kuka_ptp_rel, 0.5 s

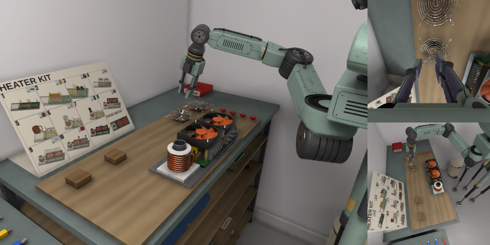R joints 66 109 -80 86 103 -87 -69, 792 -188 149, 25 0 -97, -97 -3 -25, 32. Torso joints 618. Base. Camera 184 724 514, 50 -75 -42, -82 -57 4

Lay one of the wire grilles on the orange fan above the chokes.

PTP_REL {A1 -4.29, A2 -1.20, A3 -2.90, A4 -4.75, A5 0.76, A6 -3.95, A7 -1.24}
GRIP(71.8)
SET_base({forward 0.3, left 0.0, turn_left 0.00})
